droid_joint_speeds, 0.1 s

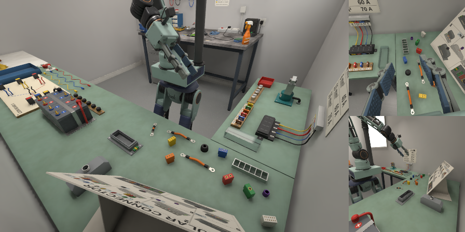R joints -103 -18 -71 130 43 33 76, 335 331 1183, 7 75 -66, 97 9 21, 60. Torso joints 408. Base. Camera 779 624 1406, -60 -50 -62, -61 79 -4

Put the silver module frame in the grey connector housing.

[0.89, 0.37, 0.73, 0.17, 0.67, 0.23, -0.56, 0.57, 0.006, 0.000, 0.000, 0.00]
